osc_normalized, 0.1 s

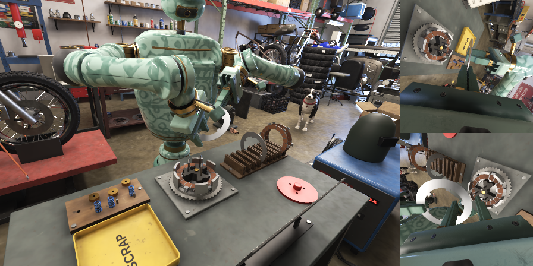R 510 -84 1062, -31 49 -81, 58 -58 -57, 40. L 452 -9 1116, 43 -69 -58, 30 -49 82, 2. Base. Camera 951 -299 1304, -81 39 -43, 40 91 6

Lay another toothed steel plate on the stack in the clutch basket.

[0.000, 0.000, -0.003, 0.000, 0.000, 0.000, 0.99, 0.000, 0.000, 0.000, 0.000, 0.000, 0.000, 1.00, 0.000, 0.000, 0.000]
